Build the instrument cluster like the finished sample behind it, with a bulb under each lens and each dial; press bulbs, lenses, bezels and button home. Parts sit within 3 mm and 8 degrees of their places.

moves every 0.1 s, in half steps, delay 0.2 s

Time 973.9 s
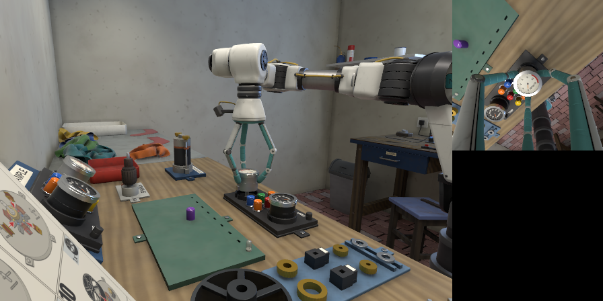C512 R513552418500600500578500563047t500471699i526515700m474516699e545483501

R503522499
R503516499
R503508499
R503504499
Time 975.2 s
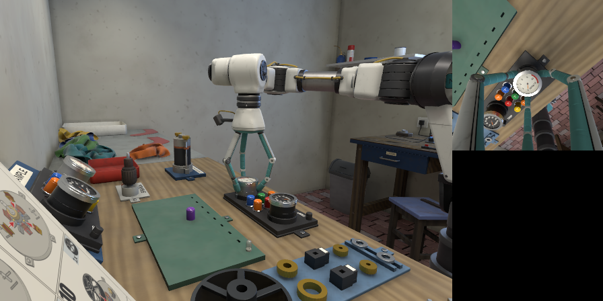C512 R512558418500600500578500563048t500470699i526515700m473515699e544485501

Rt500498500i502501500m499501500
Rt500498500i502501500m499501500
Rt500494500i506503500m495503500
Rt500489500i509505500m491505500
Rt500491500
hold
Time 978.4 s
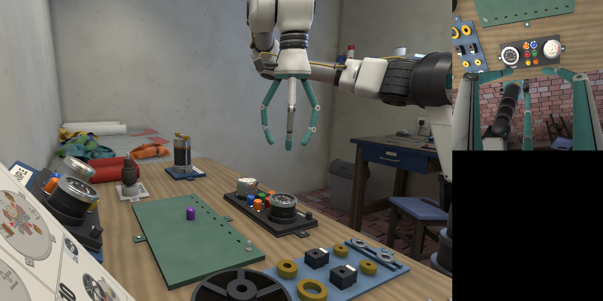C512 R535526404500600500518500598073t500457699i537522700m463522699e539472490

hold
hold
hold
hold
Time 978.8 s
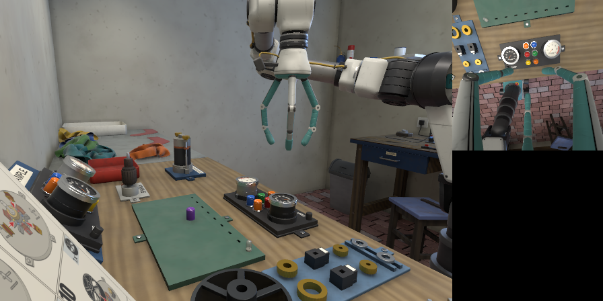C512 R535526404500600500518500598073t500457699i537522700m463522699e539472490

hold
hold
hold
hold
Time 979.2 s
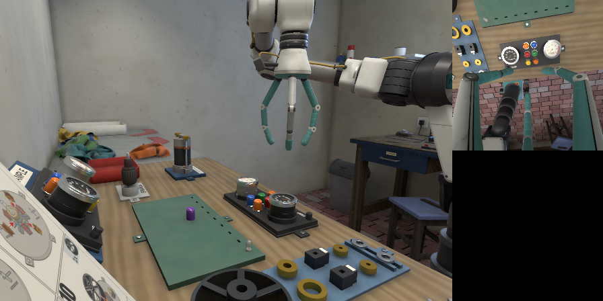C512 R535526404500600500518500598073t500457699i537522700m463522699e539472490

done
